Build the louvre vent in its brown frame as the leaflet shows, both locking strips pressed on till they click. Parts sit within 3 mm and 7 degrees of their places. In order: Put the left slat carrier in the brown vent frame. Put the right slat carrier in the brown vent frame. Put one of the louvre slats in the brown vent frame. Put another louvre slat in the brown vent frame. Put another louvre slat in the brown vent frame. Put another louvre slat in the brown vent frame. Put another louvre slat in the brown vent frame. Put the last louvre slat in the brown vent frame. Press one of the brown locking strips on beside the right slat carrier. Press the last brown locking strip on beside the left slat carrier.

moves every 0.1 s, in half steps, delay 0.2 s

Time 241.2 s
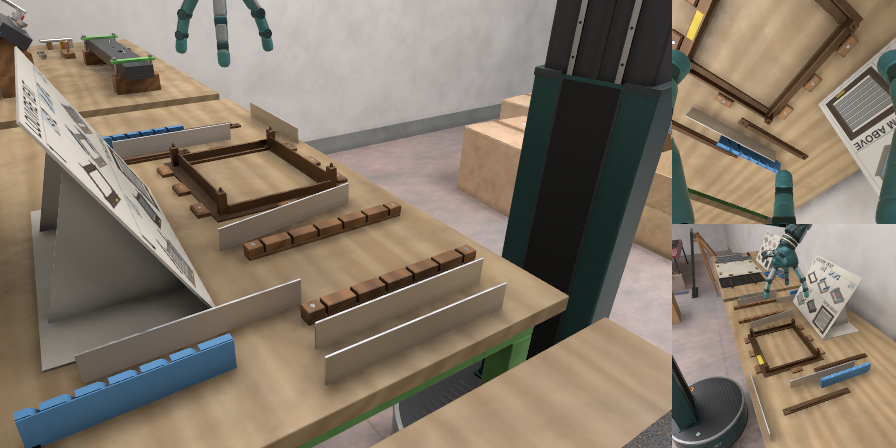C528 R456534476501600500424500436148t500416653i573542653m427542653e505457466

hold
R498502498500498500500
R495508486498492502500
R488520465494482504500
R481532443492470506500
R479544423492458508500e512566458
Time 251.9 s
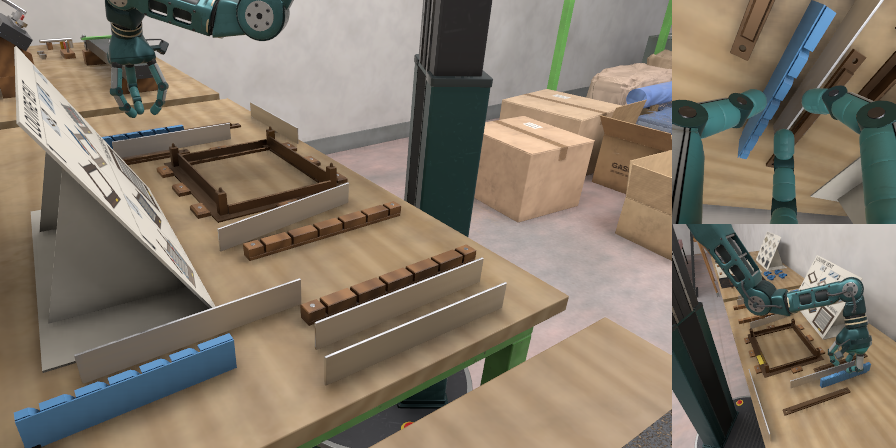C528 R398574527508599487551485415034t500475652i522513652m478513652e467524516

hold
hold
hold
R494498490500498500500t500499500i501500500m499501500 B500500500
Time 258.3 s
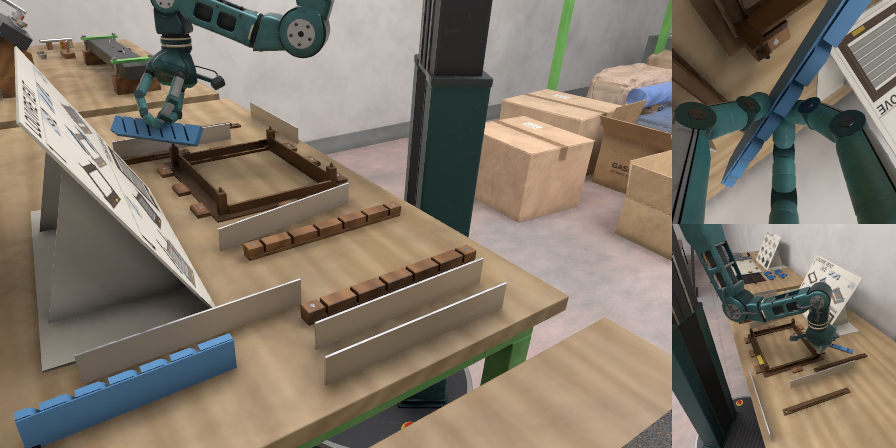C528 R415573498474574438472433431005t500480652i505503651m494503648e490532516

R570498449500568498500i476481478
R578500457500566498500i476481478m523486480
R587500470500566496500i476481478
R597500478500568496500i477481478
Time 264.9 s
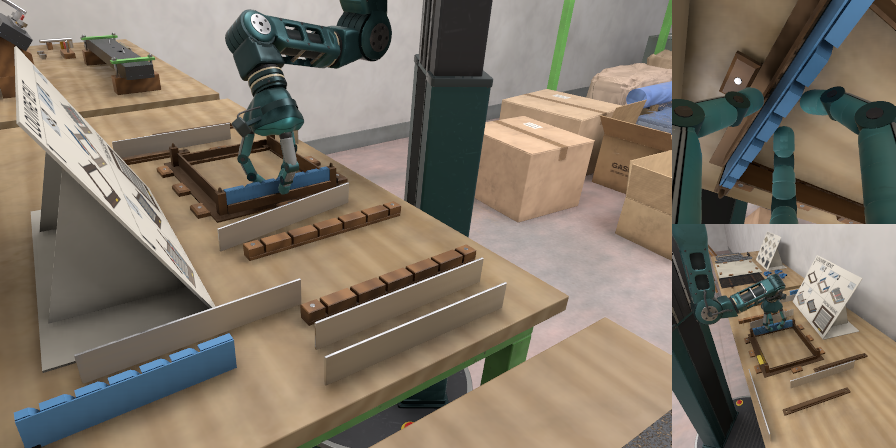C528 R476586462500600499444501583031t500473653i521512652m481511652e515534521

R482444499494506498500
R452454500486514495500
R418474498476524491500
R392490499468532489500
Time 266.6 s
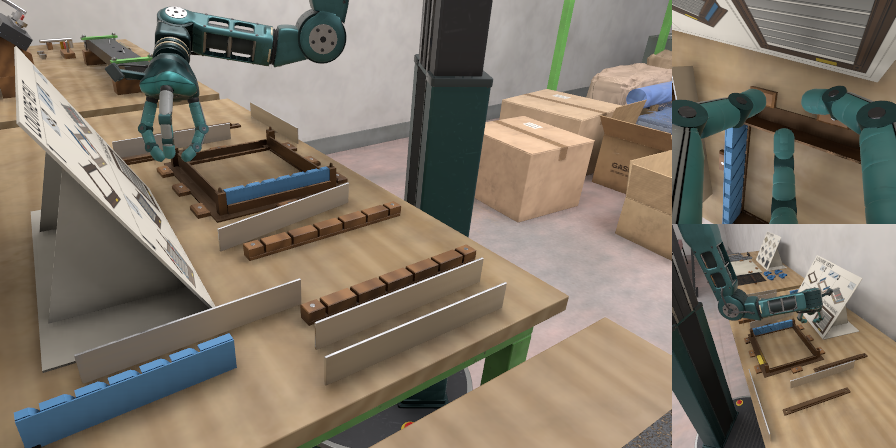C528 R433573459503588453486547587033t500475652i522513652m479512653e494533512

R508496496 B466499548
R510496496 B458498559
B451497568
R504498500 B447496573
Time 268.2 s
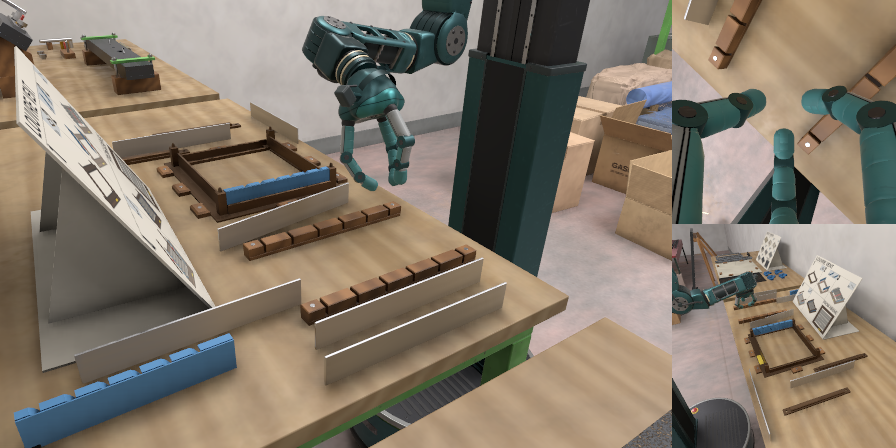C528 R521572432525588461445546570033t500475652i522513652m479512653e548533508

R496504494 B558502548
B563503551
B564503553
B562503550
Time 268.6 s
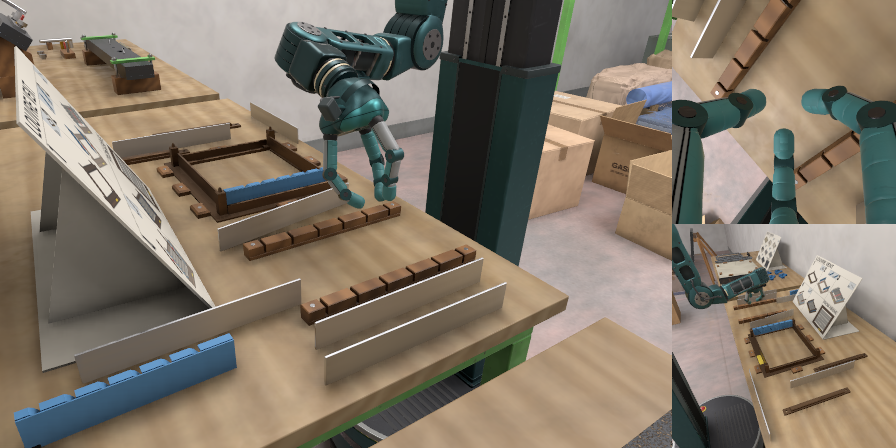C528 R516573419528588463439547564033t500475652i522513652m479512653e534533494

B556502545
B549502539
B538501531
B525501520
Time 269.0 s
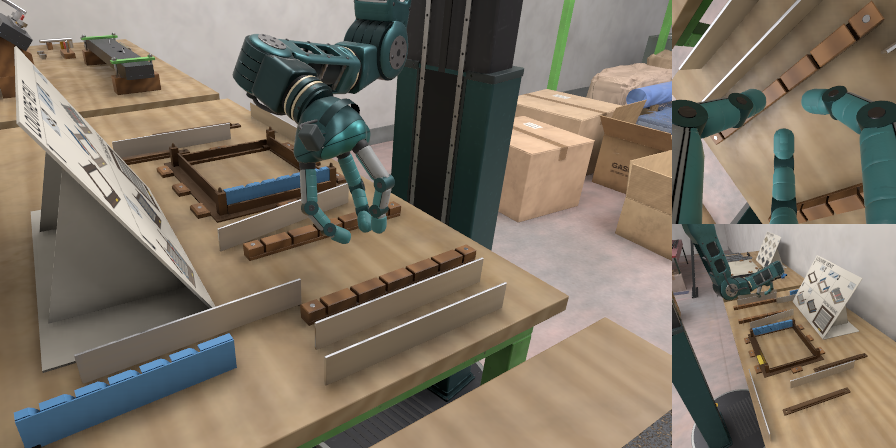C528 R510573393535588469430546554033t500475652i522513652m479512653e517533474

B511500508
R504496506
hold
hold
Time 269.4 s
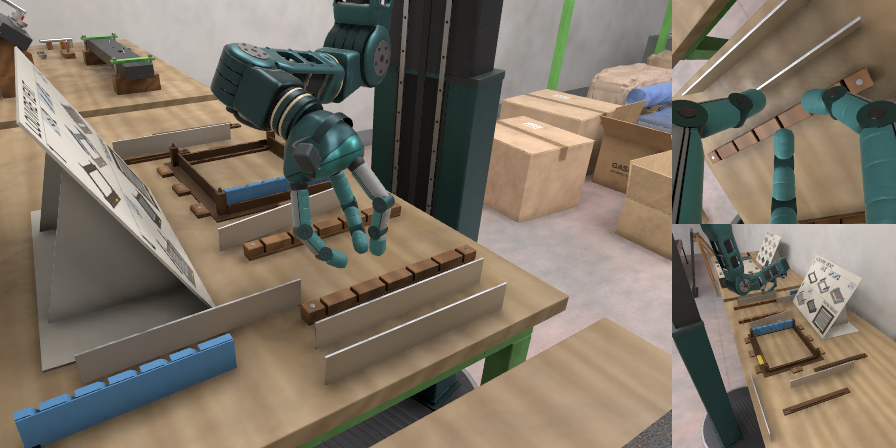C528 R509573382537589471426546549033t500475652i522513652m479512653e511533464

hold
hold
hold
hold
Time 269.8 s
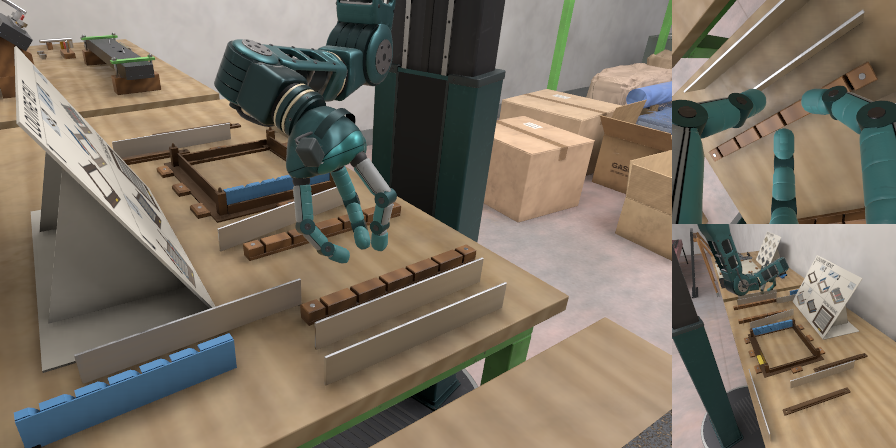C528 R509572384536588471426546549033t500475652i522513652m479512653e511533464

hold
hold
hold
R485500487502504504500
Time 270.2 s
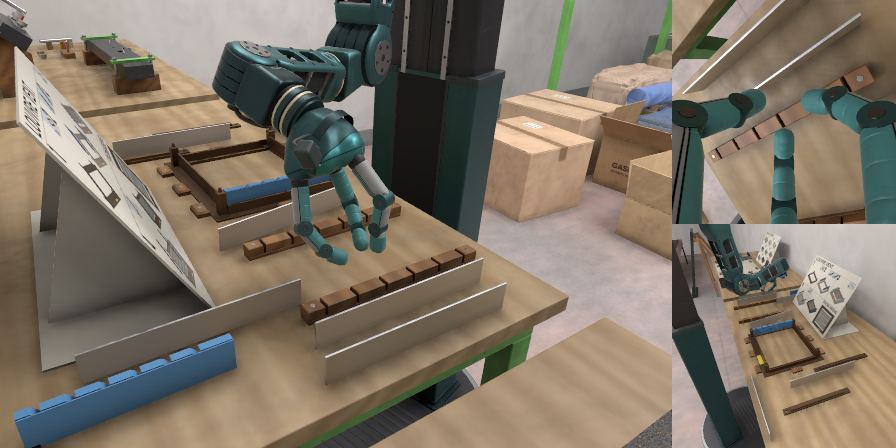C528 R509573383536588471426546549033t500475652i522513652m479512653e511533464

R467500474506508508500
R444498455511516515500
R423498440513520521500
R409498430515524525500
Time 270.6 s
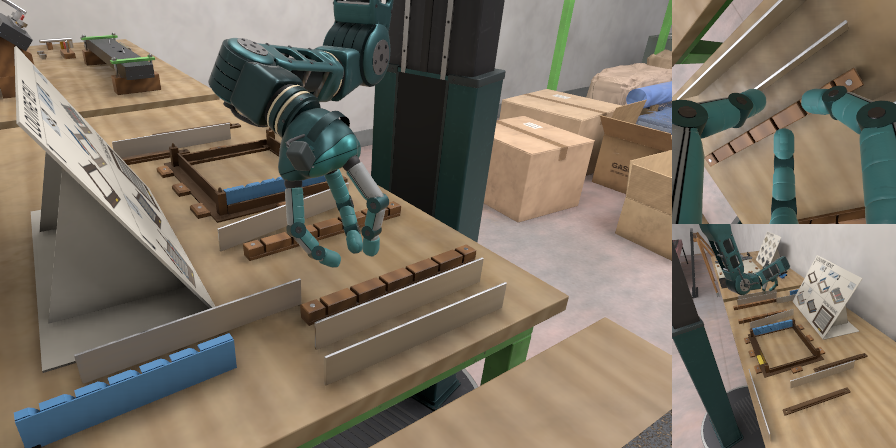C528 R506573381533590471426544552033t500475652i522513652m479512653e509533462

R403498424517526527500
R403498424517528527500
R403496424517526527500
R407498428515526527500
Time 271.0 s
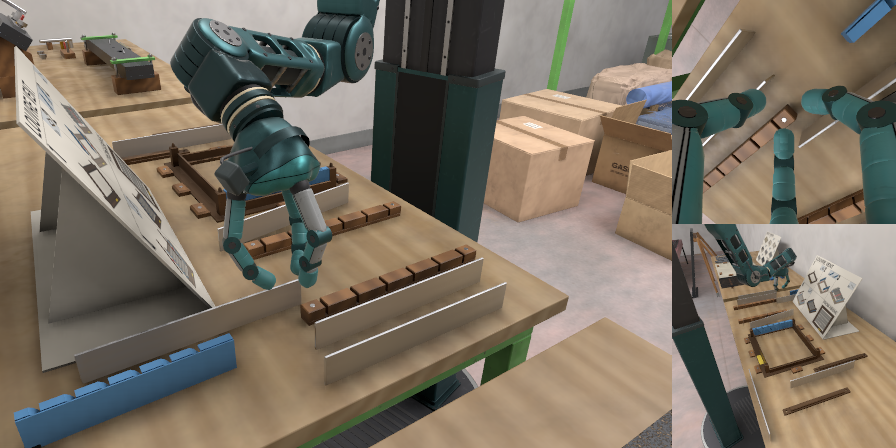C528 R488573367513597478431525567033t500475652i522513652m479512653e501528448

R415500434513522525500
R440510453509516516500
R465518472506510510500
R486516491
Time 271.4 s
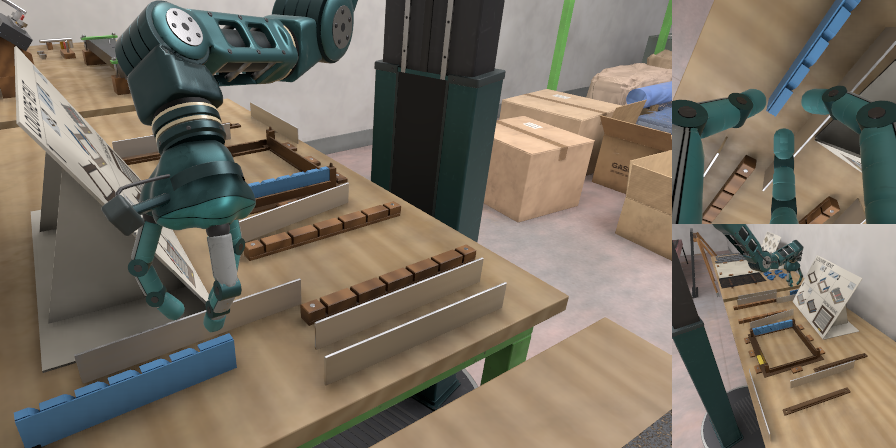C528 R468573352493599489441505581033t500475652i522513652m479512653e493517431

hold
hold
R500500500
hold
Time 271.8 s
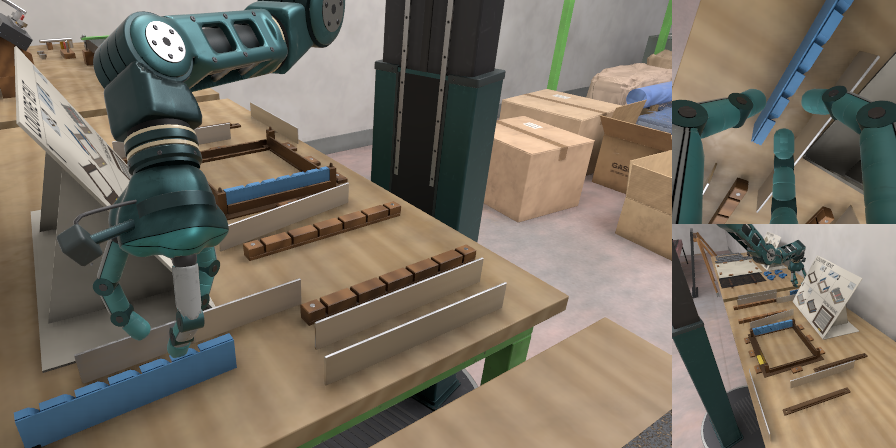C528 R463575348488599492445500583033t500475652i522513652m479512653e491512426

hold
R498512502
R494526504500502502500
R492538506
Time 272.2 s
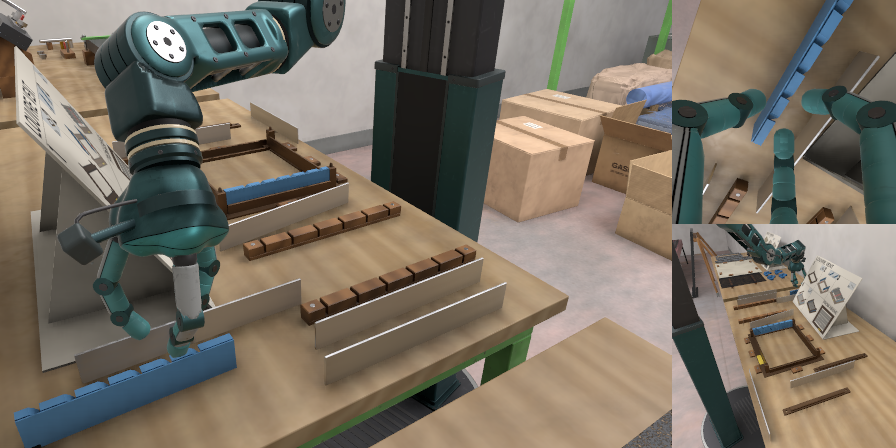C528 R463575348488599492445500583033t500475652i522513652m479512653e491512426

R494544504
R496540502
R498530500
R500518500
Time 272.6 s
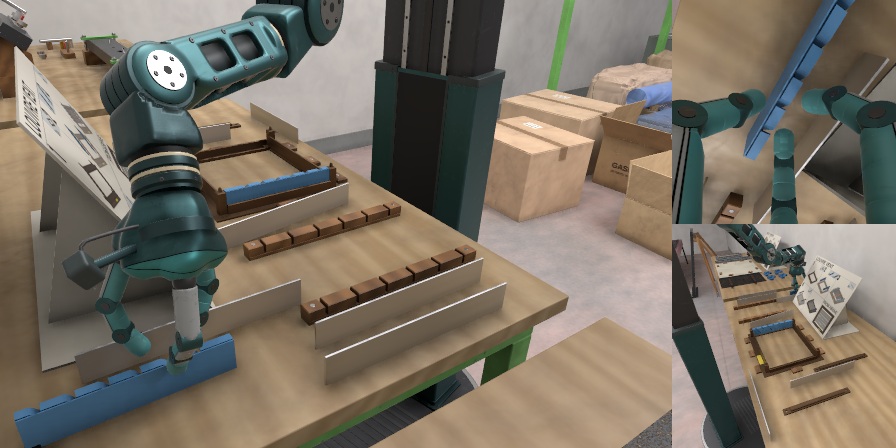C528 R462583349487599492446500584033t500475652i522513652m479512653e491512425

hold
R500500500500500500500
Rt500503500i498499500m503499500
Rt500505500i496498500m504497500
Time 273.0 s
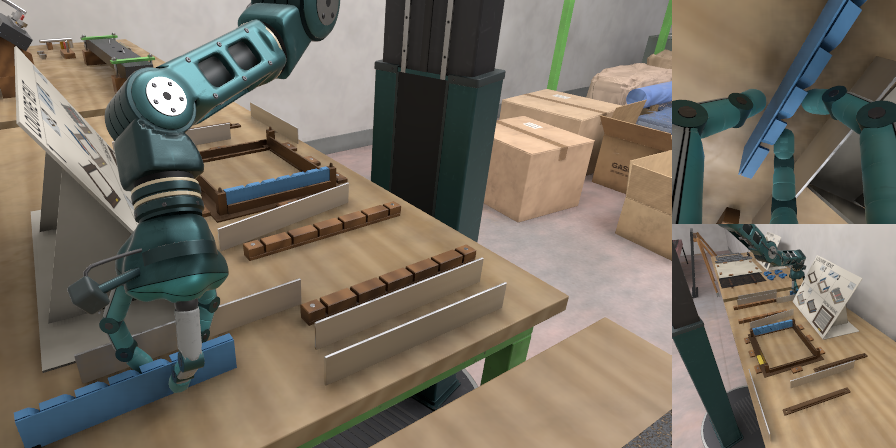C528 R462587349487599492446500584033t500475652i522513652m479512653e490510424

hold
Rt500505500i496498500m505497500
Rt500505500i496498500m505497500
Rt500505500i496498500m505497500
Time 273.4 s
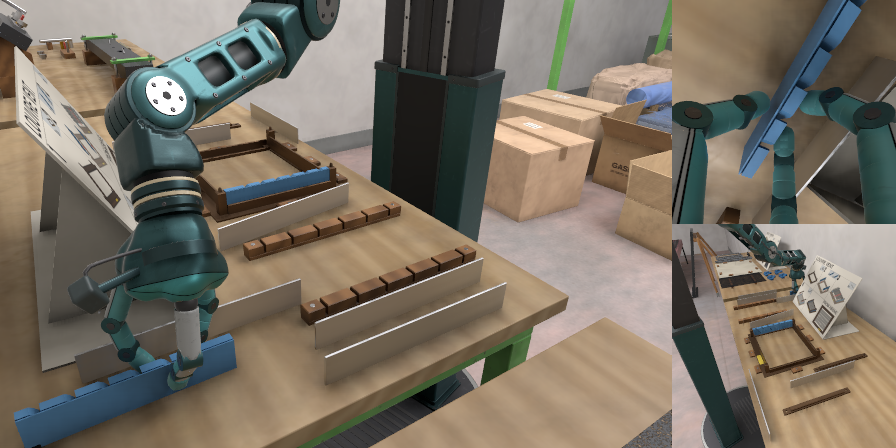C528 R462587349487599492446500584026t500479652i519511652m482510653e490510424

Rt500502500i496498500m502499500
Rt500500499i496498500m500500499
Rt500499499i495497500
hold
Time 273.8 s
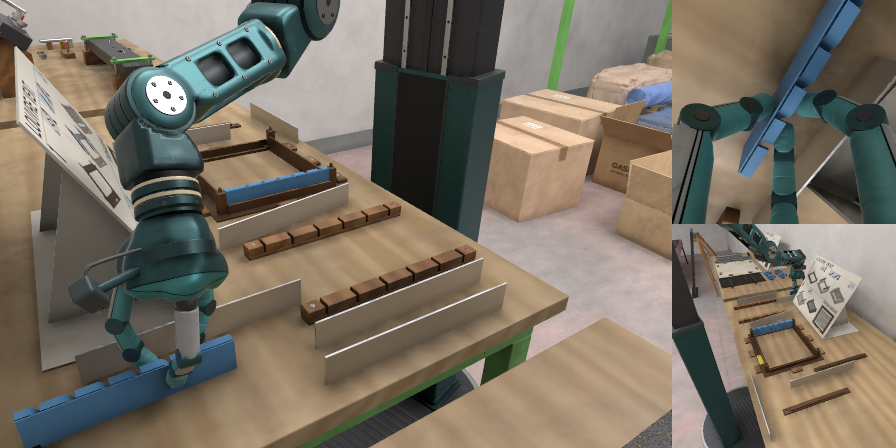C528 R462587349487599492446500584019t500482653i516509653m485509653e490510424

Ri495497500
Ri494497499
Ri494496499
Ri493496499
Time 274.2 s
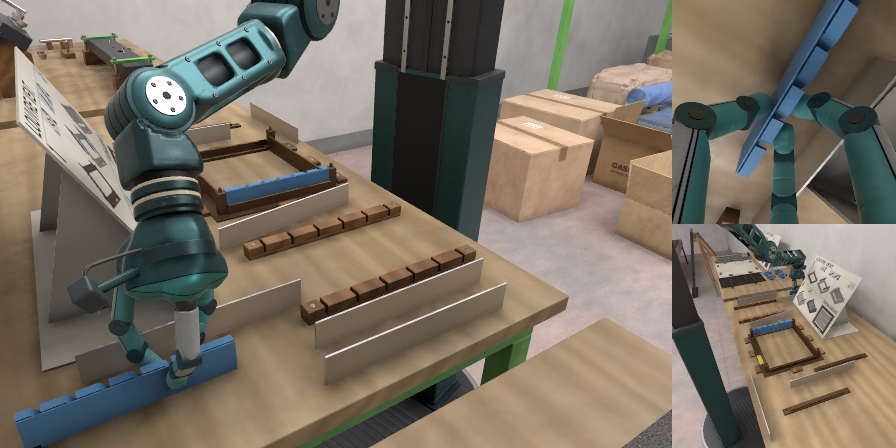C528 R462587349487599492446500584017t500480653i512507654m485509652e490510424

Rt500501500i493496499
Rt500506498i492495495m506497497
Rt500516492i480488485m518489489
Rt500526486i470483473m528484479
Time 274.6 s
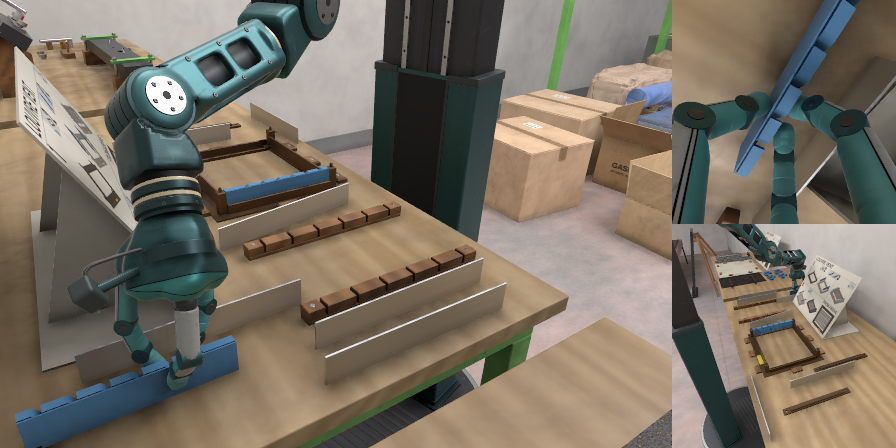C528 R462587349487599492446500584015t500479653i509505654m485509652e490510424

Rt500528484i469482471m526485480
Rt500528483i471483473m521488484
Rm521488482
Rt500528484
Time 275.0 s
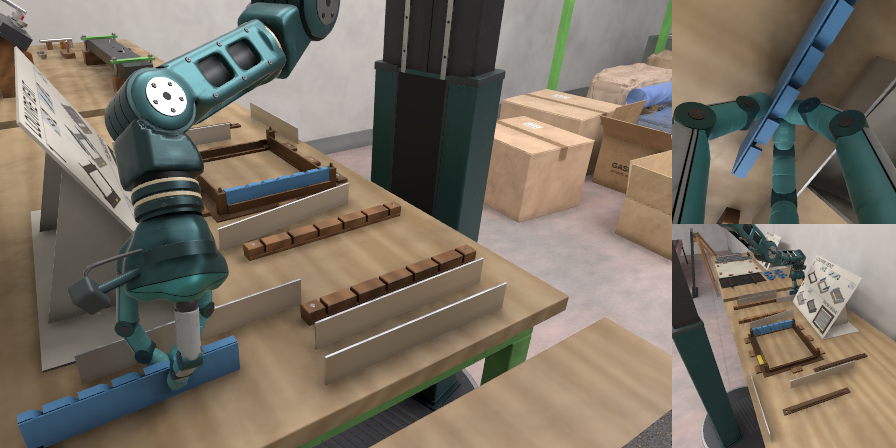C528 R462587349487599492446500584005t500480653i505503651m494503647e490510424

hold
R500496500
R500480500
R500462500
R500442502500500496500
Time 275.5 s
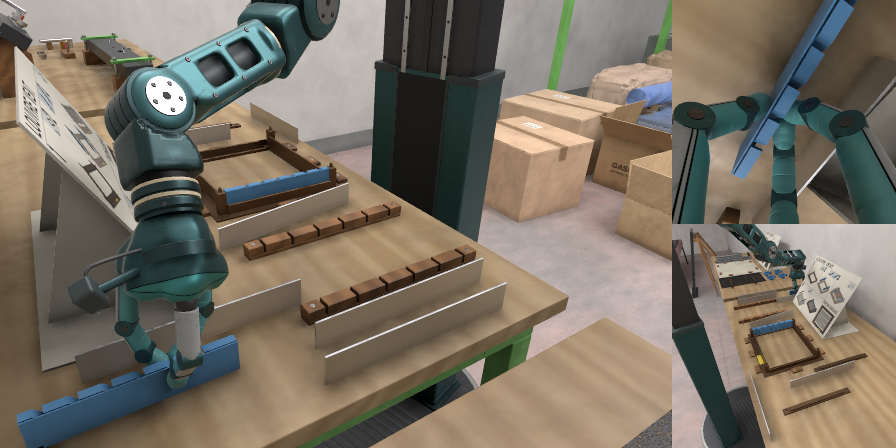C528 R462587349487599492446500584005t500480652i505503651m494503647e490510424

R500432504500500492500
R502448508502496494500
R505474514506490498500
R506494534508478504500
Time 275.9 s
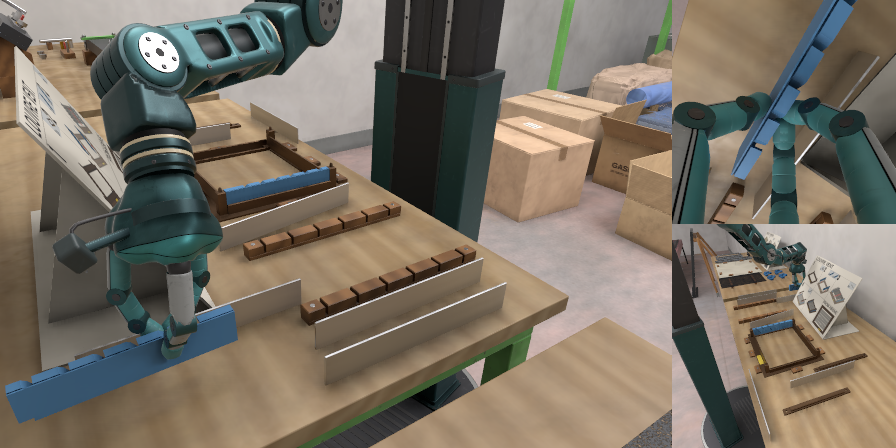C528 R462576349490599492446501584005t500480652i505503651m494503647e490512426

R512502553508468508500
R529504569507454512500
R545500578505442514500
R540498588501438518500
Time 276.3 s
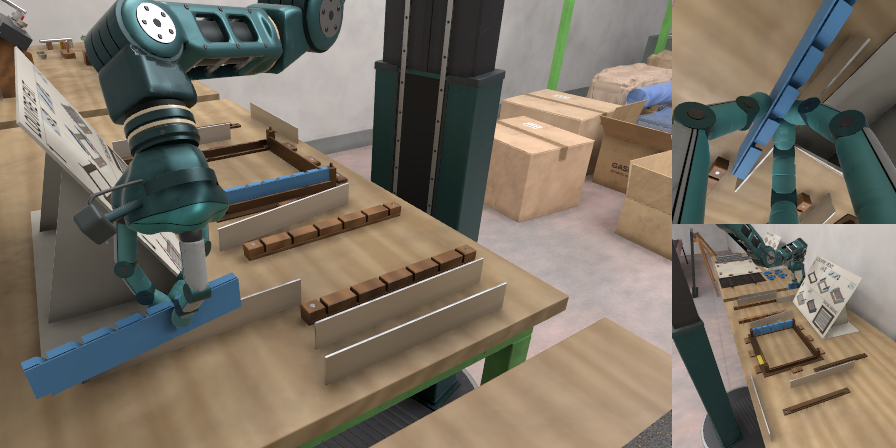C528 R463573356488599495434496575005t500480652i505503651m494503647e491515430

R524494595497438522500
R506492596495442528500
R494490596492444534500
R484492593492448540500
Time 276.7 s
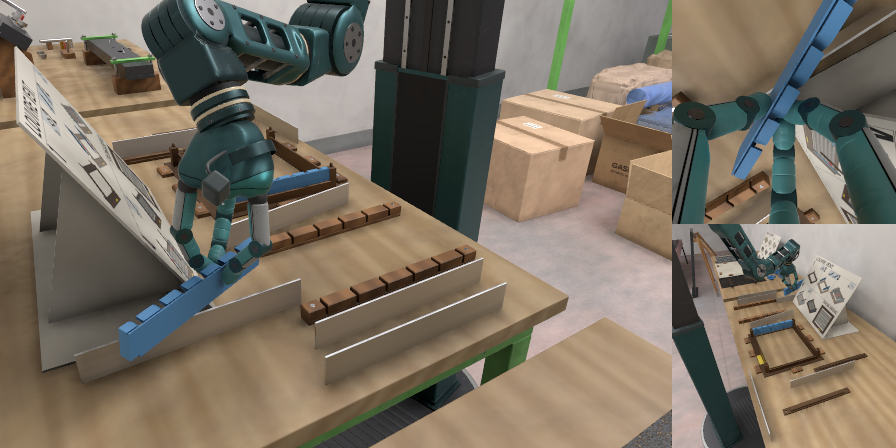C528 R470572374479597488410485541005t500480652i505503651m494503647e499526444

R474496591494452548500
R462500590496458552500
R450504592497462556500
R440508595499464556500
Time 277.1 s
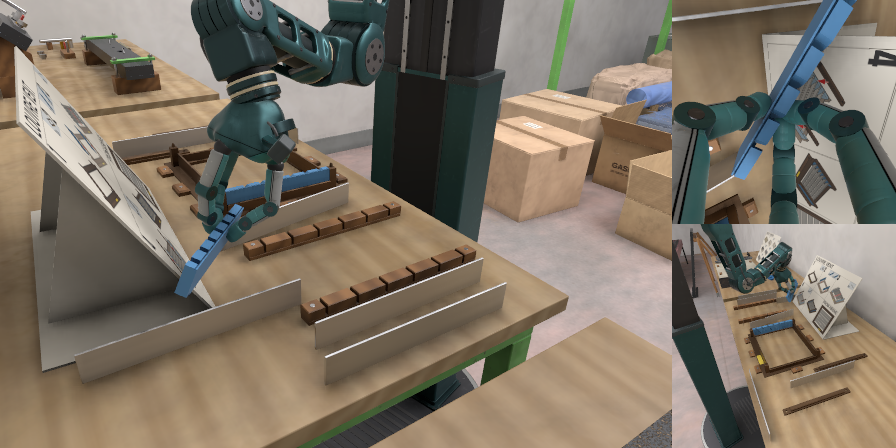C528 R467571391463589472407465510005t500480652i505503651m494503647e509533463

R433510599502466552500
R431512605504470546500
R435512607504472538500
R441512611505468526500
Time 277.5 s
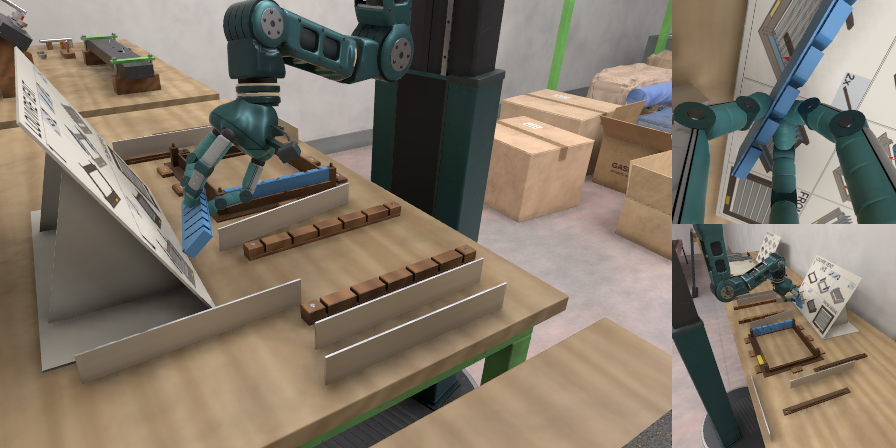C528 R453571412441567454431429486005t500480652i505503651m494503647e522534480

R445510614505464518500
R451508618504460510500
R458504622504454504500
R468502625504446500500
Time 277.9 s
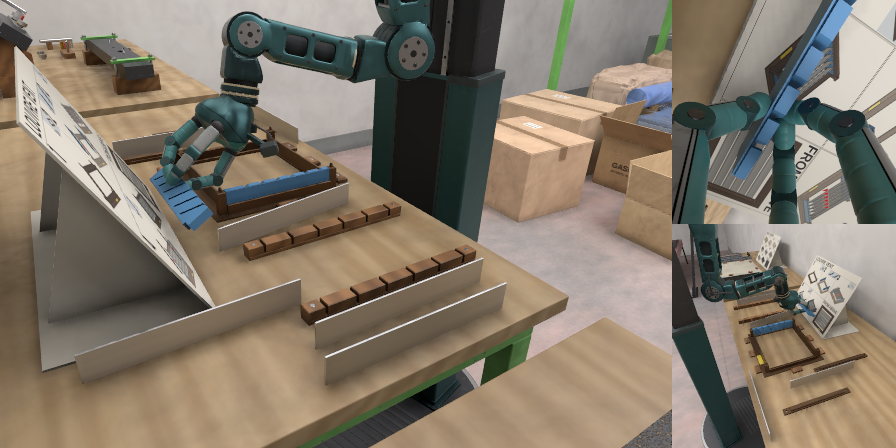C528 R440573435441556441452418470005t500480652i505503651m494503647e529534479

R474500625504438498500
R480498621506434498500
R487498614508434498500
R491496606510434498500
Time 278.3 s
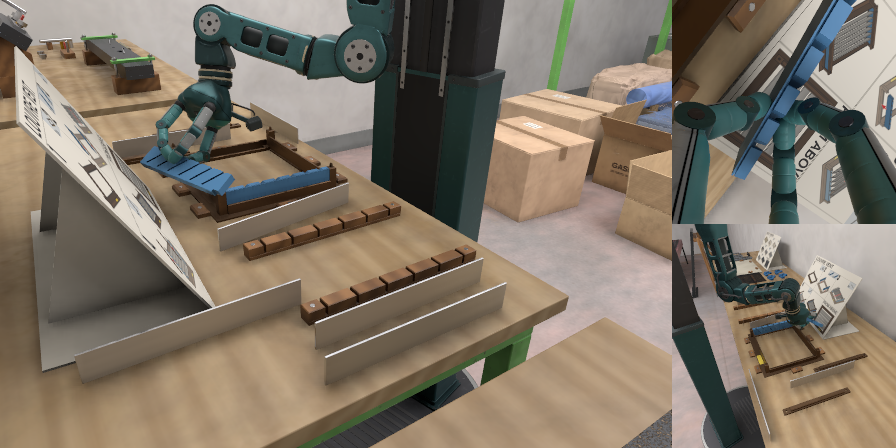C528 R434574460468556424469418453005t500480652i505503651m494503647e511534479

R493496600512434501500
R502496592512434505500
R510496583514436507500
R515496569520442511500
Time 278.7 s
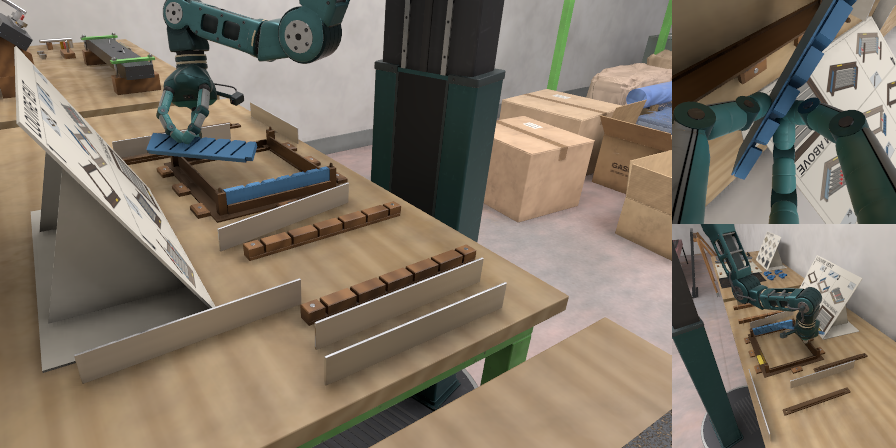C528 R433574482506561421495421439005t500480652i505503651m494503647e489528490

R516494555529450515500
R512490539543462518500
R509488528551474520500
R505490520549480518500
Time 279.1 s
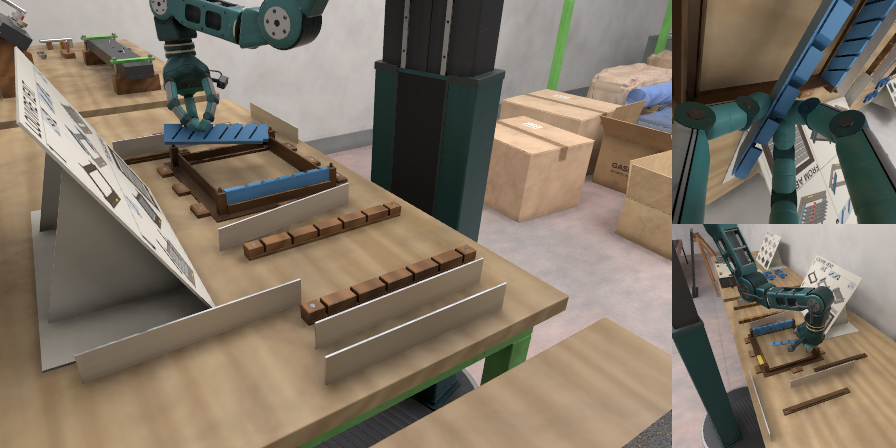C528 R436573498532572438528431434005t500480652i505503651m494503647e483525493

R501492518543484514500
R499496516534490512500
R500500510530494509500
R502506504536496512500
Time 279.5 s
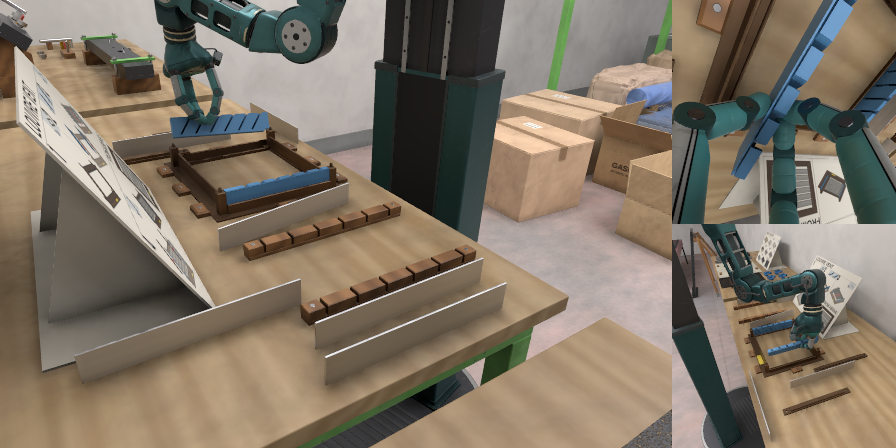C528 R437572504528592472548462421005t500480652i505503651m494503647e490529486

R502510498539498516500
R502512496535498516500
R502512496526500511500
R500508498514500505500
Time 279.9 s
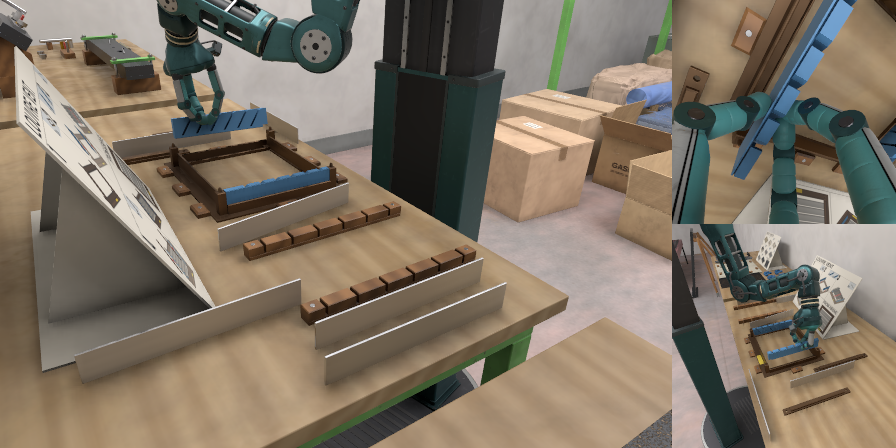C528 R437573507520598497553487416005t500480652i505503651m494503647e498532481

hold
R500502502
hold
hold
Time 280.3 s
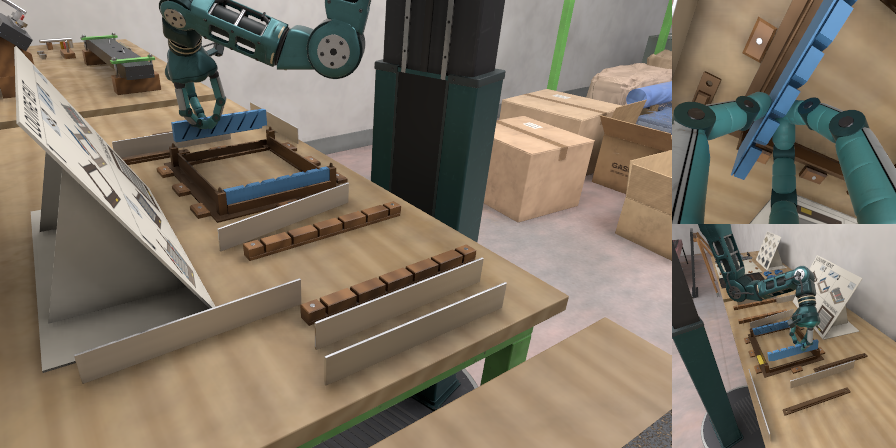C528 R437575506514598510554501416005t500480652i505503651m494503647e502533478

hold
hold
hold
R500500500
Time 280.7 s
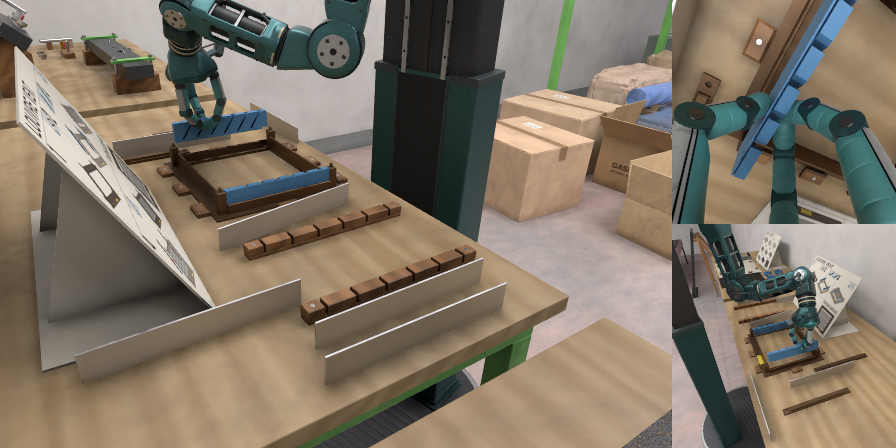C528 R437575506514598509554500416005t500480652i505503651m494503647e502533478

hold
hold
R504502498504500498500
R506506500506498498500
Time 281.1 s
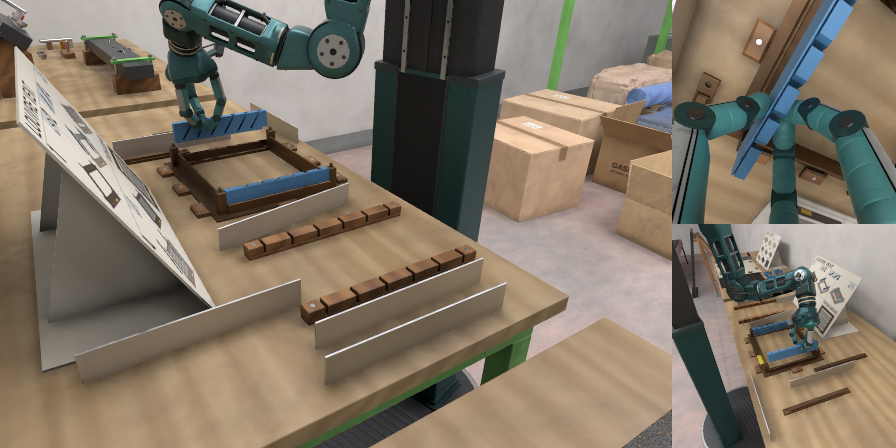C528 R437575506515598509554500416005t500480652i505503651m494503647e502533478

R504510500506498500500
R502512500
R498510498
R496506498
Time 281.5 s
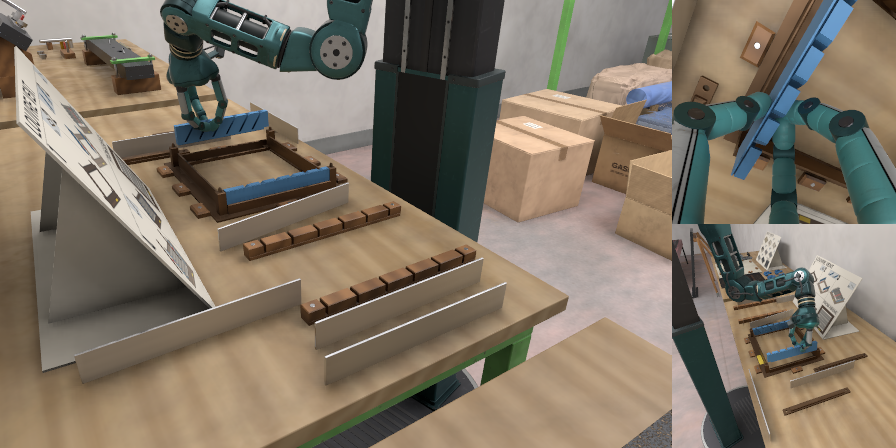C528 R438576507515598513555503416005t500480652i505503651m494503647e504533478

R496506498498500502500
R500510500
R502512500498500502500
R502512500
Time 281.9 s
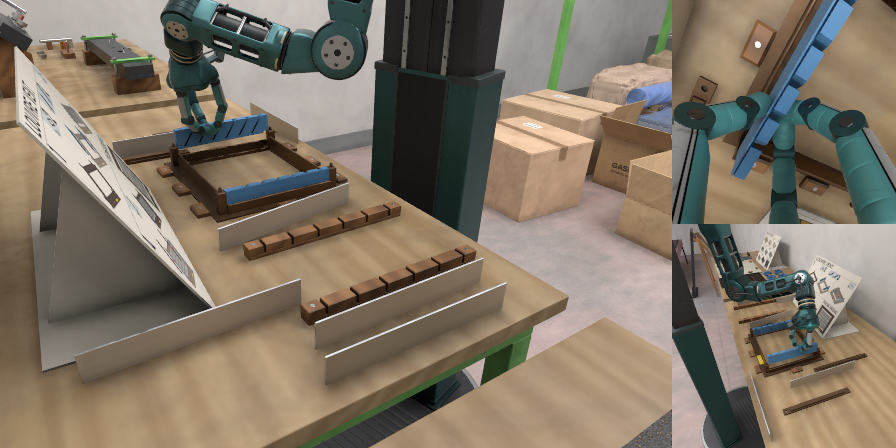C528 R438578506515598513555503416005t500480652i505503651m494503647e504533478

hold
hold
hold
hold
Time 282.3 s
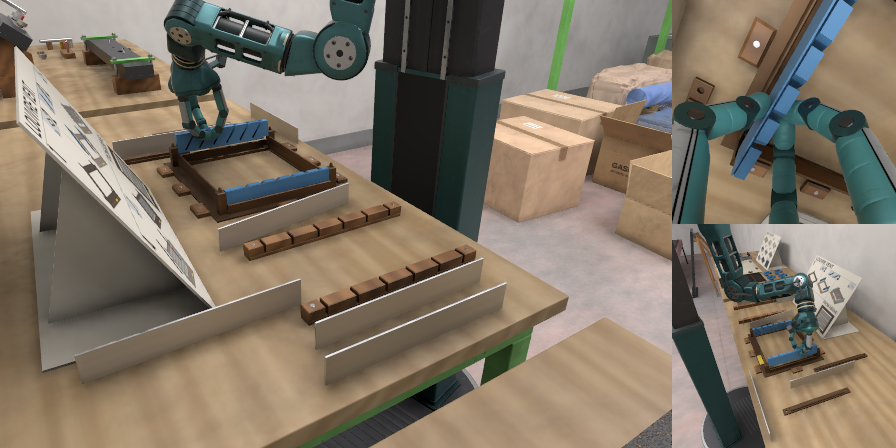C528 R438580506513598512555502416005t500480652i505503651m494503647e505533478

hold
R500500502
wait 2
R500498500
hold
R500500500
R500512500
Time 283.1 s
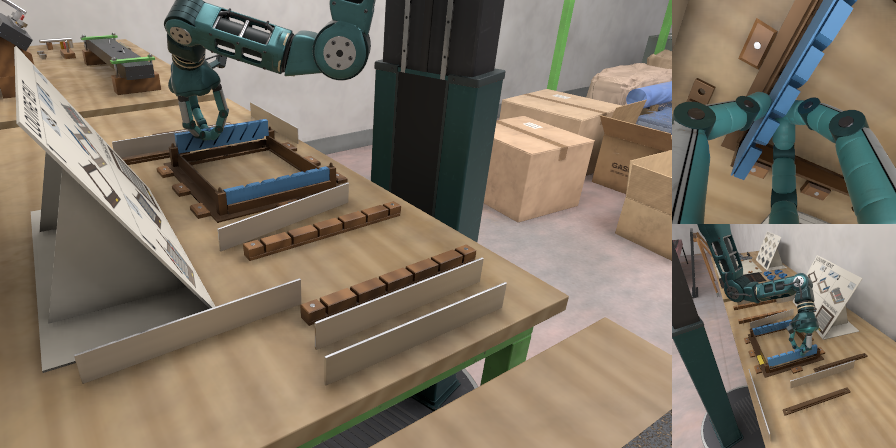C528 R438580507513598512554502416005t500480652i505503651m494503647e505533478

R500524500502500500500
R500528498
R500526498
R500516500
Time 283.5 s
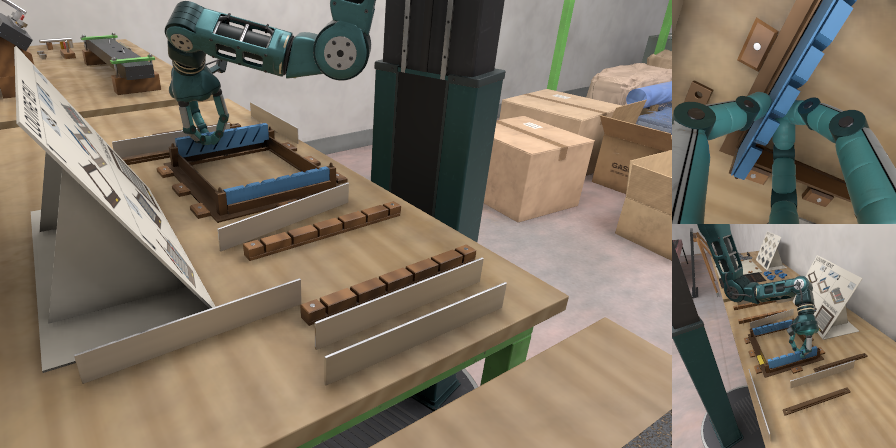C528 R438584507514598512554503416005t500480652i505503651m494503647e505533478

hold
R500500500
hold
Rt500522489i477487482m517490488
Rt500508497i492495495m506497497
R500500500t500499500i501500500m499500500
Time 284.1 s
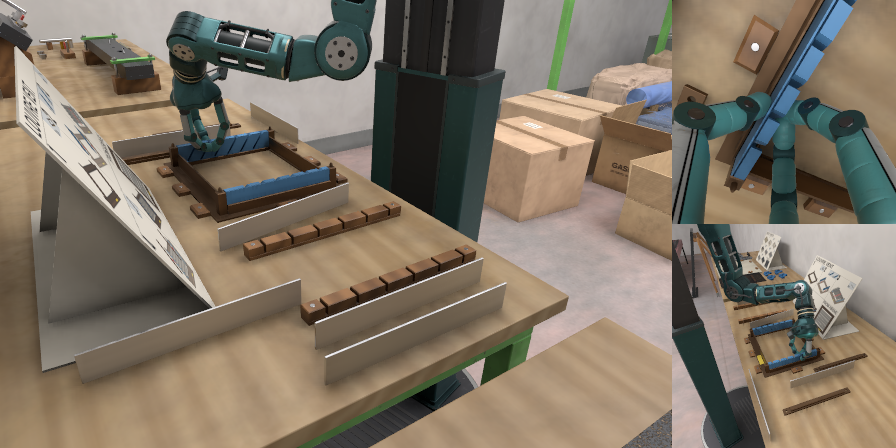C528 R438587507513598512554503416005t500480652i505503651m494503647e505533478

Rt500499500m499501500
Rt500499500i501501500m498501500
Rt500499499i502501499m498501500
Rt500496499i506504499m494503501
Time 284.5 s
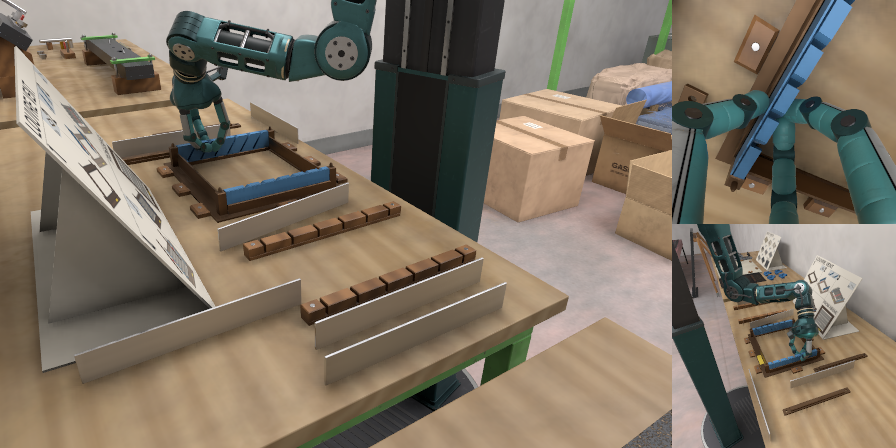C528 R438587506513598512555503416009t500477653i507504652m493504648e505533478

Rt500495499i513508500m492505503
Rt500496500i514508501m491505504
Rt500500501i509505501m493504503
R500496500t500503500i503502501m495503502
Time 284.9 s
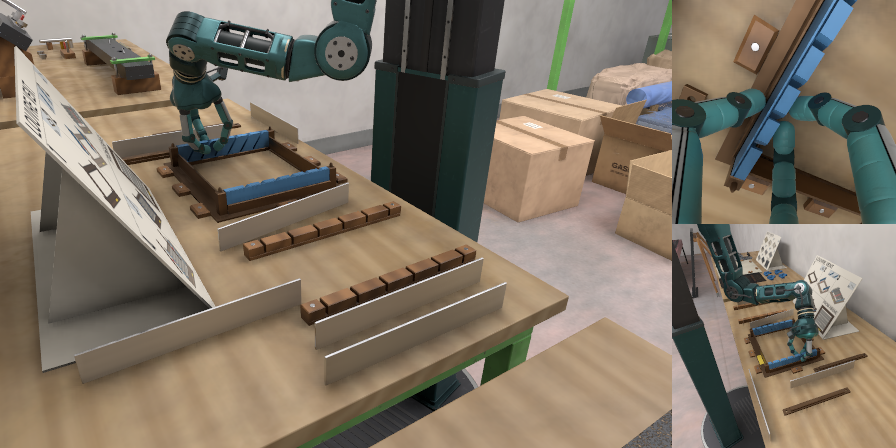C528 R438587507513598512555503416022t500473652i514508651m487508649e505533478

R500482500t500504500
R500464500i499499501m501500501
R500448500t500505500i496498500m502499501
R502442498
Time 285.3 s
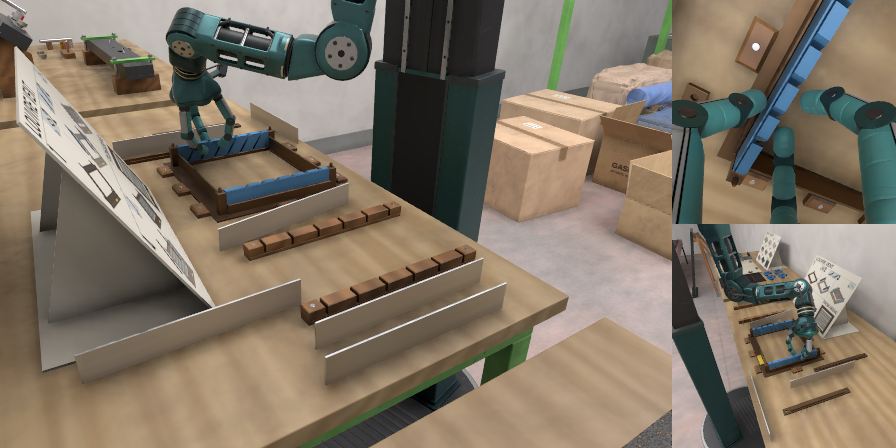C528 R438584507513598513555503416030t500476652i520512652m481511652e505533478

R504460494496504504500t500502500i499499500m501500500
R506482490490510508500t500504498i494496497m507496497
R515496483479520515500t500502500i499499500m501499500
R521498475471528523500t500503499i496498498m505497498
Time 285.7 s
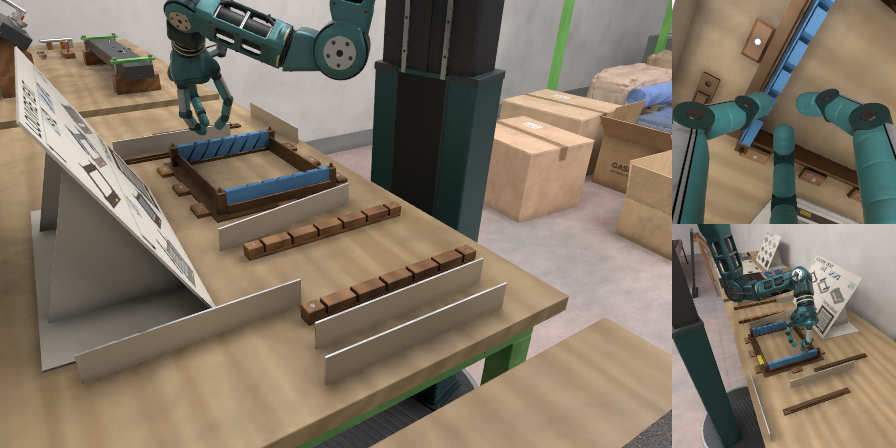C528 R438575506511599510553503415023t500479652i517510652m483510653e505533478

R528498467465536528500t500506498i493496497m507496496
R530500463461542530500t500499501i501501501m498501501
R528500461457544528500
R526500459455544524500
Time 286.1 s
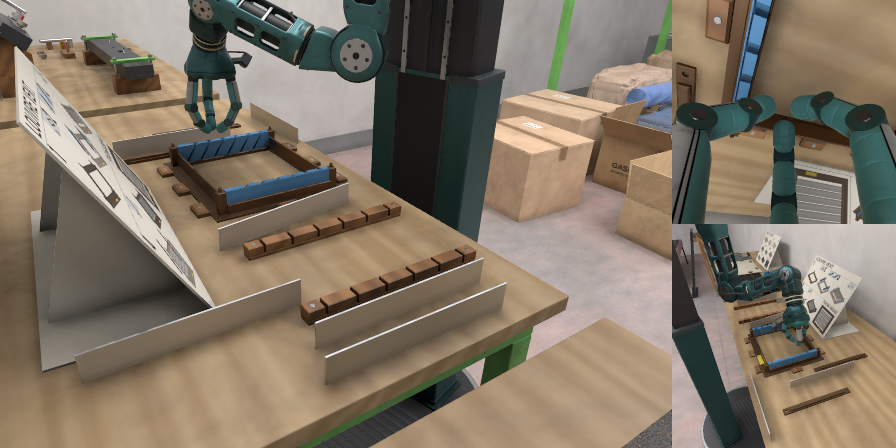C528 R442574499494599487534490406010t500485650i512507650m490506650e512534478

R522500459457546520500
R522502457457550514500
R520502457456552508500
R516502457456552504500
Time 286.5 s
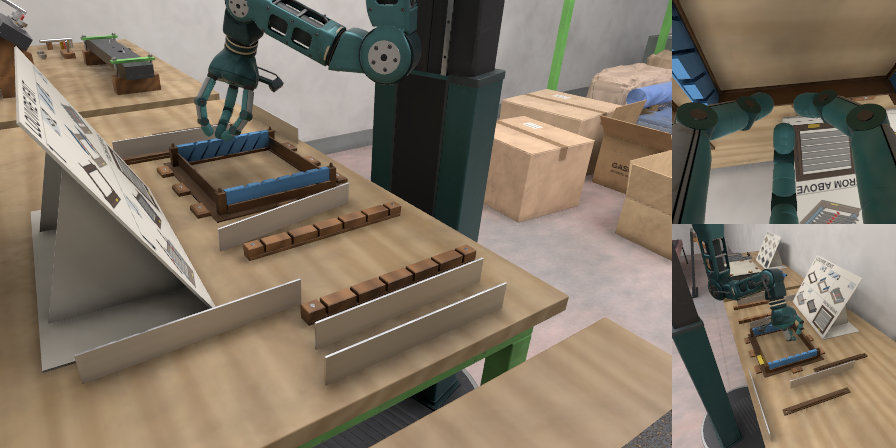C528 R447574490469588463505463407020t500481653i516509652m484509653e524534474

R514502455458552500500
R512502454460552494500
R508502452462554488500
R506500452465556484500
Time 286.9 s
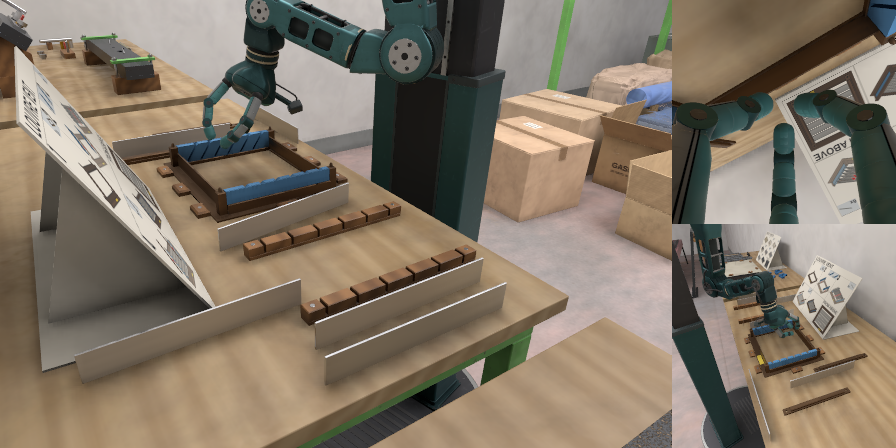C528 R450574480451574454473437427020t500481653i516509652m484509653e533533471

R506500450467556482500
R506500446469556479500
R505500442473558477500
R507500442477558475500
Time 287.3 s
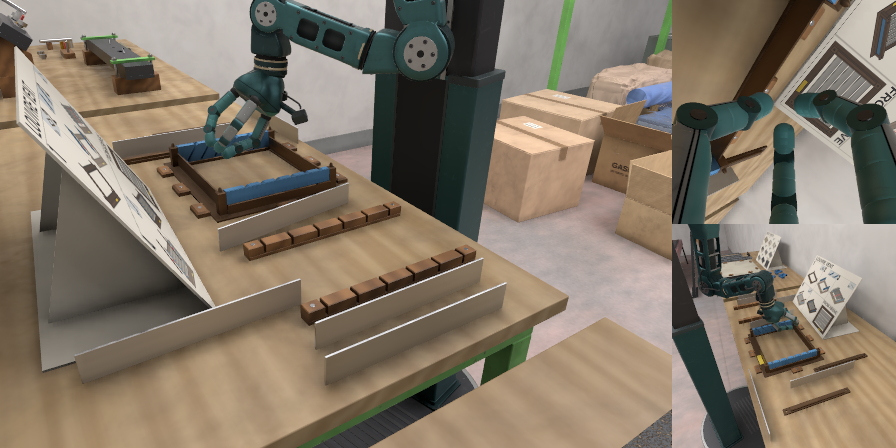C528 R452574470441569458442428462020t500481653i516509652m484509653e538532471

R511500440479558473500
R515502437483560471500
R521504433489560469500
R527504431493560468500
